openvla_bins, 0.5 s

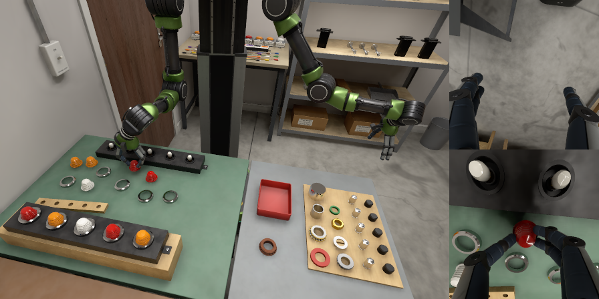R -380 56 1025, -3 76 64, 100 2 1, 26, tips 0 -20 145, 12 23 147, -12 22 146. L 705 -15 1136, -3 76 65, -1 -65 76, 126, tips 0 75 145, 12 -74 147, -12 -74 147. Camera 761, 3 -76 -65

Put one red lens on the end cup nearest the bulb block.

74 72 141 128 112 114 20 128 129 127 128 126 128 128 127 128 128 128 128 128 128 128 255 128 128 128 128 128 128 128 128 128
